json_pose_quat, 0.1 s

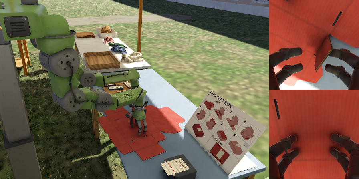R 531 -56 18, 1 0 -100, 0 100 0, 72, tips 18 -44 146, 18 44 147, -18 44 147, -18 -44 147. L 629 104 59, 14 -11 -98, -40 90 -16, 45, tips 18 31 131, 18 -30 131, -18 -30 131, -18 30 131. Base. Camera -62 -989 848, 46 77 -45, 87 -50 3
{"right": {"position": [0.531, -0.056, 0.018], "rotation": [0.005, -0.002, 1.000, 0.000], "gripper": 0.072, "thumb": [0.018, -0.044, 0.146], "index": [0.018, 0.044, 0.147], "middle": [-0.018, 0.044, 0.147], "ring": [-0.018, -0.044, 0.147]}, "left": {"position": [0.629, 0.104, 0.059], "rotation": [0.059, -0.208, 0.974, -0.068], "gripper": 0.045, "thumb": [0.018, 0.031, 0.131], "index": [0.018, -0.030, 0.131], "middle": [-0.018, -0.030, 0.131], "ring": [-0.018, 0.030, 0.131]}, "base": [0.000, 0.000, 0.000]}

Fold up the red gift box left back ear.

{"right": {"position": [0.529, -0.057, 0.008], "rotation": [0.000, -0.001, 1.000, -0.002], "gripper": 0.078, "thumb": [0.018, -0.043, 0.146], "index": [0.018, 0.050, 0.148], "middle": [-0.018, 0.045, 0.147], "ring": [-0.018, -0.048, 0.148]}, "left": {"position": [0.628, 0.079, 0.053], "rotation": [0.051, -0.187, 0.979, -0.068], "thumb": [0.019, 0.030, 0.130]}}
